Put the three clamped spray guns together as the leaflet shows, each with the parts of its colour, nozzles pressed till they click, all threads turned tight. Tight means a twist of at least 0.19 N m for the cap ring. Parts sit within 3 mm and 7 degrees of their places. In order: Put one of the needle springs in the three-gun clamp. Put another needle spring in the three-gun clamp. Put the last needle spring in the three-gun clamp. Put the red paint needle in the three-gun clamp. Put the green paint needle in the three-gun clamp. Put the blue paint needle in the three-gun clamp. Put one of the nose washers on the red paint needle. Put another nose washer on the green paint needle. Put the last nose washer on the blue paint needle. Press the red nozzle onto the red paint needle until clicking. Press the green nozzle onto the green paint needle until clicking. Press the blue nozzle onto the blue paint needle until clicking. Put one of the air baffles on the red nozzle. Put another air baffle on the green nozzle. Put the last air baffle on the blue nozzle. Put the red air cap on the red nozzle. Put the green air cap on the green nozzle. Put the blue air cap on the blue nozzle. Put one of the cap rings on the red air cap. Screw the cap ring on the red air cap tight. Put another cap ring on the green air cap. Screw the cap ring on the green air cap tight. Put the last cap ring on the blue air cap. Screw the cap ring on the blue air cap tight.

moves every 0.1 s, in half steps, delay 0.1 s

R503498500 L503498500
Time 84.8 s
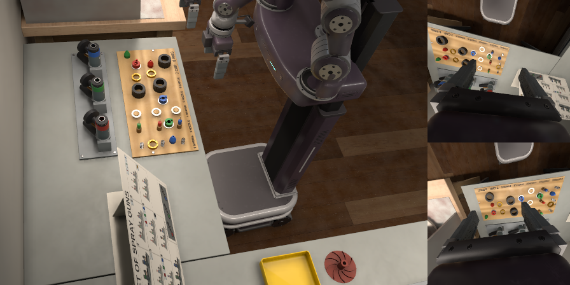C556 R513759547500600500527500404094e552643554 L534745481500600499528499404094e584639474

B503503499
B512510497
B525519495
B535527493
B542532491
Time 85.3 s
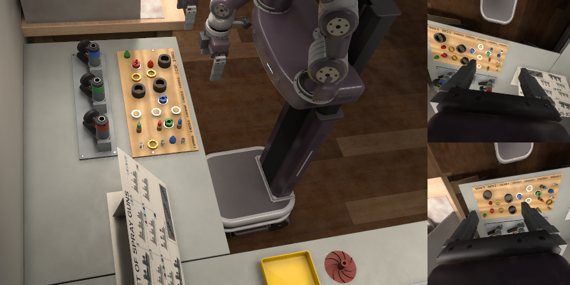C556 R508758540500600500526500403094e546643545 L528744474500600499527499404094e576639465

B546535490
B545535490
B541532491
B532525493
B521517496
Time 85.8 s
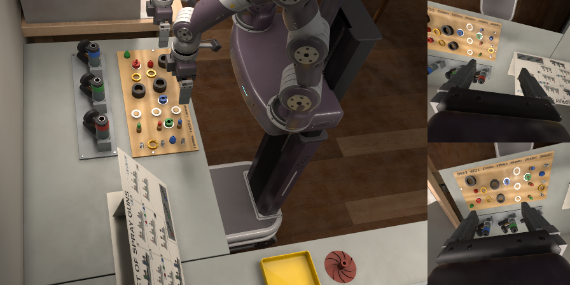C556 R490759519501600501523500403094e530643525 L508745452501600500524500403094e558639444

B510508498
hold
hold
hold
hold
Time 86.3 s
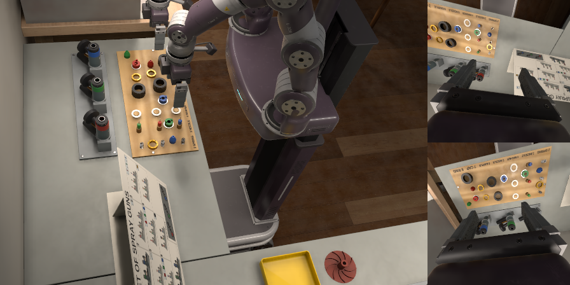C556 R490758519500600500522500402094e528643523 L507744452500600499523499403094e556639441

hold
hold
hold
hold
hold
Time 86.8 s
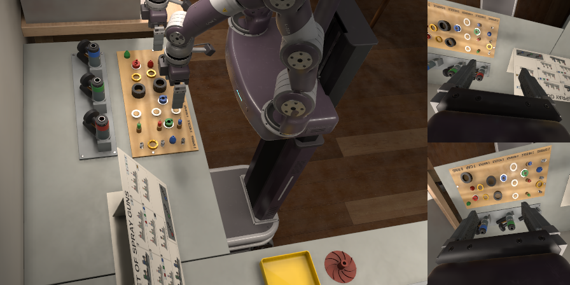C556 R489759518500600500522500402094e528643523 L507745451500600499523499403094e555639441

R507490493 L507498487
R513484479 L514500471
R527494455 L525500448
R540512437499500501460 L535498429
R546530426499500501460 L541498415
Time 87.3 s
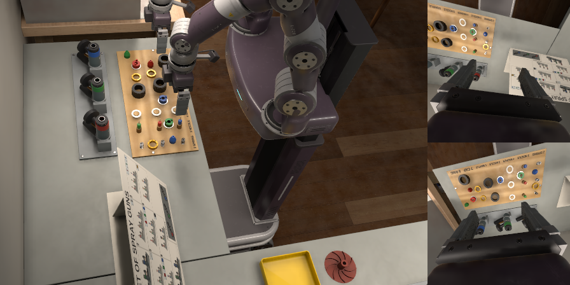C556 R494758510500600500522500402094e531642519 L511745441500600500523500403094e559637437

R547542422500500500460 L544498409
R547554422 L545500405
R546560423 L545500405
R542564428 L544500406
R541566433497500500463 L544498406
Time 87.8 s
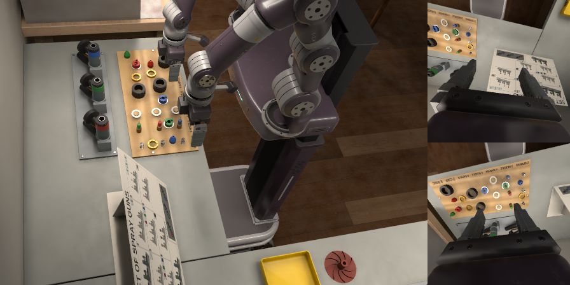C556 R505773490500600501522501402054e526650503 L522745417500600501523501403094e567636430

R541572436 L544498406
R538576439 L545498408
R534582443 L546500406
R533586447 L545498408
R528588454 L539498419
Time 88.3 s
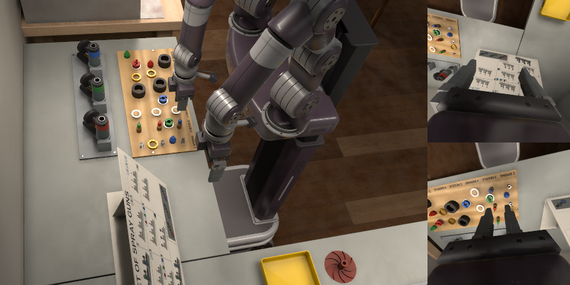C556 R515794474500600501522501402027e523667483 L534745392500600501523501403094e569636423

R525592462 L533498433496500498500
R519592474 L524498450
R512588483 L516498468
R506570492 L509498486
R503550497
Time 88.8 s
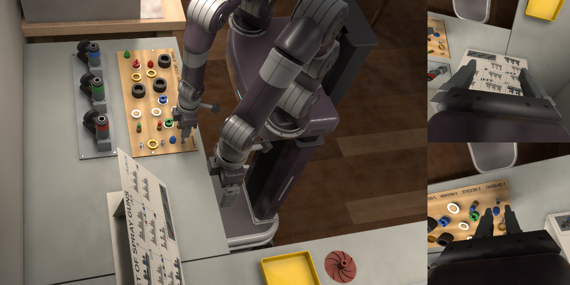C556 R519817467500600501522501402027e522689470 L539745380501600500523500403094e569637418

R500530500
R500516503
hold
R501500501
hold
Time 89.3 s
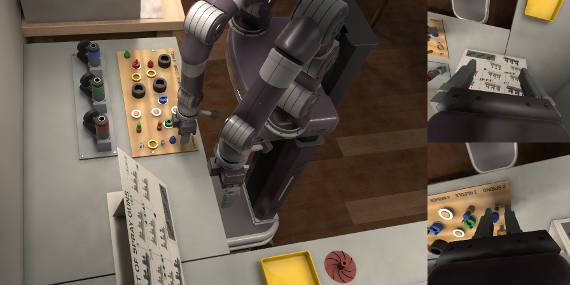C556 R519821467500600500522500402027e521694469 L539745380501600500523499403094e569637418

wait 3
R503498503 L501496504
L503496506
R501498504
hold
hold
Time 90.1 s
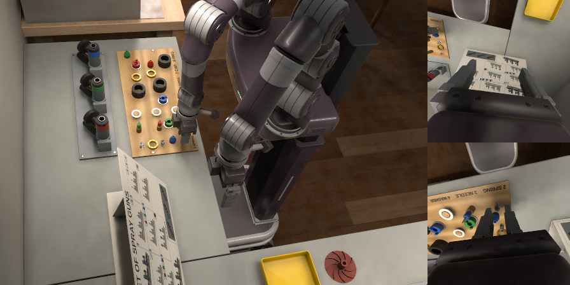C556 R519821467500600500522500402027e521694469 L539745380501600500523499403094e569637419

R501498501
R503502503
R503510506
R501516507
R501520504
R501518504
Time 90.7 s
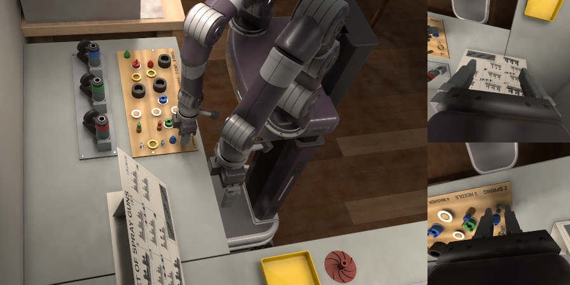C556 R519824468500600500522500402027e520697469 L539745380501600500523499403094e569637419

R503514503
R501508501
R501504501
hold
hold
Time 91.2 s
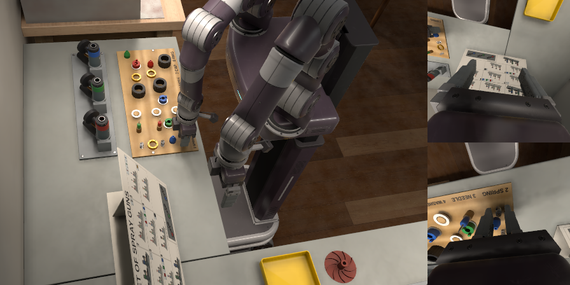C556 R520827468500600500522500402027e520699468 L539745380501600500523499403094e569637419

R500498503500500500481
hold
hold
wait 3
R501482501
R500462503
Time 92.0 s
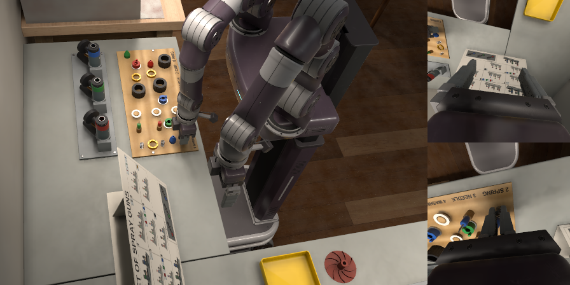C556 R519827468500600500522500402012e520698469 L539745380501600500523499403094e569637419

R490438501
R479418501
R459410497
R441414496500500500500
R425422494
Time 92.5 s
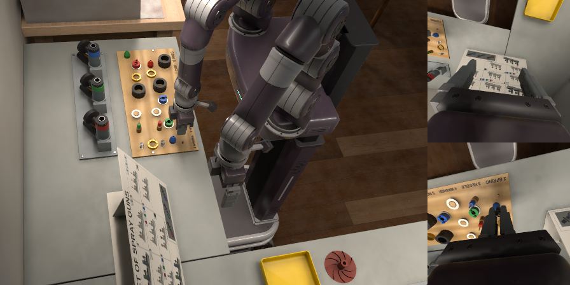C556 R513808467500600500522500403012e519679476 L540745380501600500523499403094e569637418

R414428493
R407436492
R404444492
R403452490
R400458490
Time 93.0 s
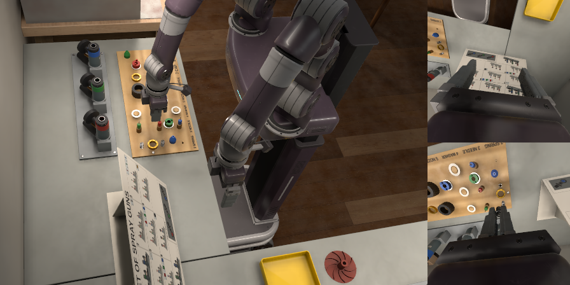C556 R489791464500600500522500402012e512671486 L539745380501600500523499403094e569637418

R397464490
R396472491
R398482492
R405492490
R429508492
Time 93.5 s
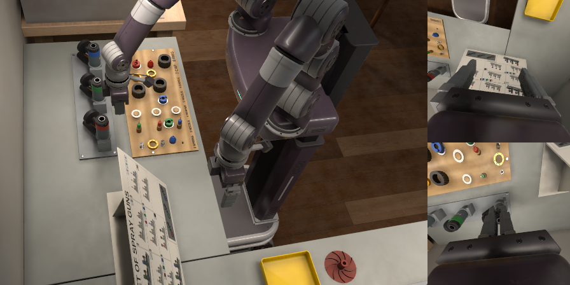C556 R461784461500600500522500402012e502679489 L539745380501600500523499403094e569637419

R456522497
R482522498
R497514500
R503506500
hold
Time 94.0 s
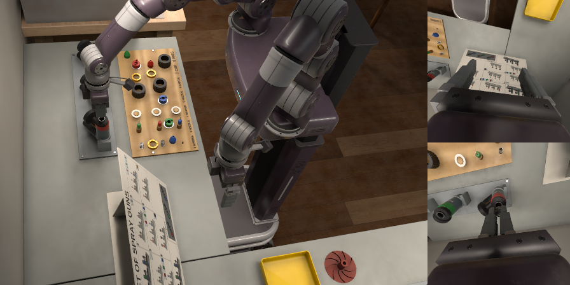C556 R452788460500600500522500402012e499686488 L539745380501600500523499403094e569637419

hold
hold
R501502504
R501504504
R501506504499500499500
R501508504
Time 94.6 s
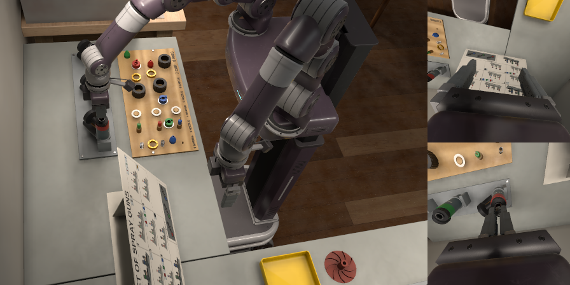C556 R452789460500600500522500402012e498687488 L539745380501600500523499403094e569637419

R503510503
R503508503
R501508501
R501508501
R501508501
